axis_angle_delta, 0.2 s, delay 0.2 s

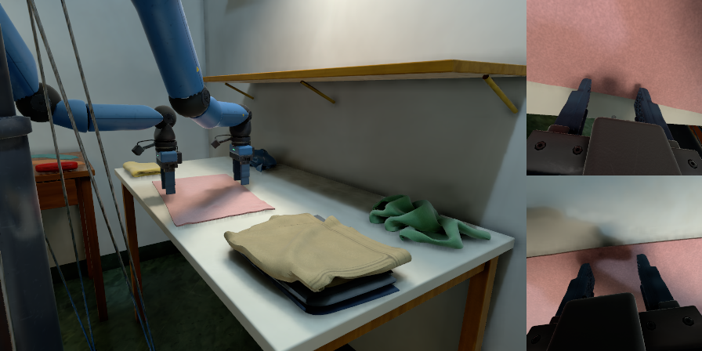R 546 -299 40, 0 0 -100, -81 -58 0, 55. L 402 -92 40, 0 0 -100, -81 -59 0, 56. Base. Camera -587 -565 350, 96 16 -25, 16 -99 0

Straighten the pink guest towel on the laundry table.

right position: 0.0 0.0 -1.3; rotation: 0.04 0.14 -0.99 0.9
left position: 0.1 -0.1 -1.4; rotation: -0.44 -0.06 -0.90 1.1
base: 0.0 0.0 0.0
